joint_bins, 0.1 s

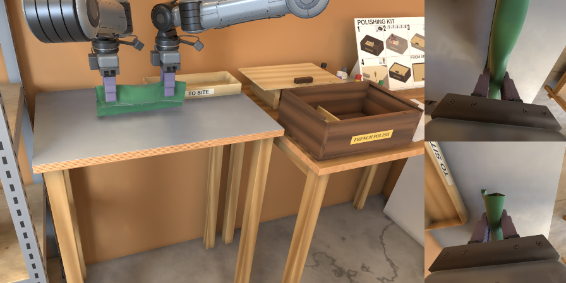R joints -19 12 -35 102 6 -80 -44, 243 -94 942, 0 0 -100, -96 26 0, 27. L joints -12 2 -38 93 38 -80 75, 286 64 942, 0 0 -100, -97 26 0, 27. Torso joints 726. Base. Camera -615 404 1354, 68 -54 -51, -59 -80 6

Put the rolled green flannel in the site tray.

128 128 128 128 128 128 128 63 128 128 128 128 128 128 128 63 128 128 125 128
